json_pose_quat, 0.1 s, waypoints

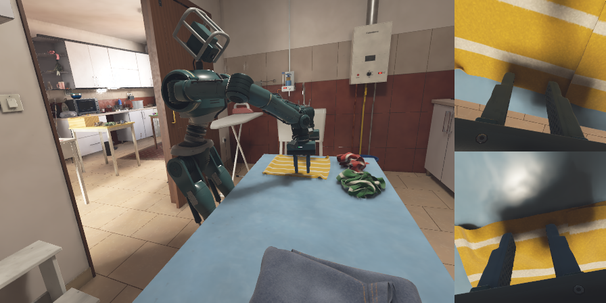R 543 -109 827, 5 -1 -100, -100 -1 -5, 36. L 548 148 830, 6 1 -100, -100 -1 -6, 36. Base. Camera 638 -1060 1172, -41 88 -25, 91 40 -8
{"right": {"position": [0.543, -0.109, 0.827], "rotation": [0.017, -0.709, 0.704, -0.022], "gripper": 0.036}, "left": {"position": [0.548, 0.148, 0.830], "rotation": [0.026, -0.709, 0.705, -0.016], "gripper": 0.036}, "base": [0.000, 0.000, 0.000]}

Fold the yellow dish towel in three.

{"right": {"position": [0.560, -0.108, 0.839], "rotation": [0.021, -0.709, 0.704, -0.025]}, "left": {"position": [0.565, 0.148, 0.843], "rotation": [0.028, -0.709, 0.704, -0.018]}, "base": [0.001, 0.000, 0.000]}
